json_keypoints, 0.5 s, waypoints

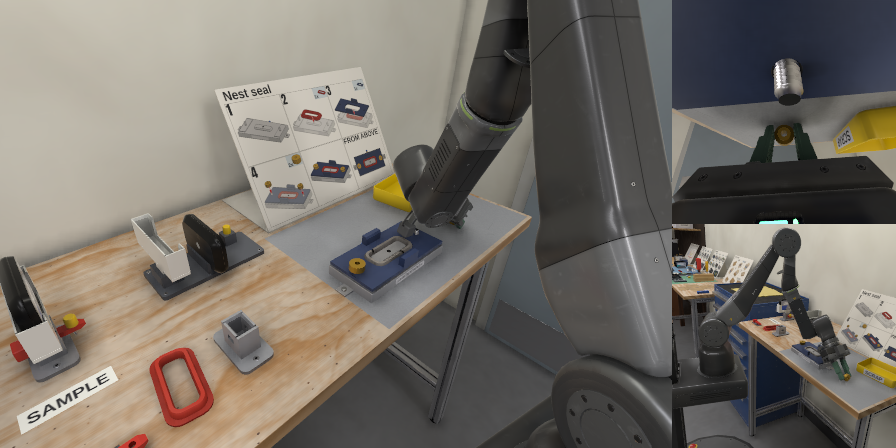R 526 -254 16, 17 -69 -71, 97 24 0, 27. Base. Camera 42 321 440, 73 -43 -53, -49 -87 2
{"arm": {"points": [505.2, -171.7, 100.4, 503.2, -259.7, 15.6, 548.5, -248.2, 15.6]}, "base": [0.0, 0.0, 0.000]}

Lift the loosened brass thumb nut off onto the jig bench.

{"arm": {"points": [505.3, -171.7, 99.8, 495.9, -261.5, 15.0, 555.9, -246.4, 14.9]}, "base": [0.1, 0.0, 0.000]}
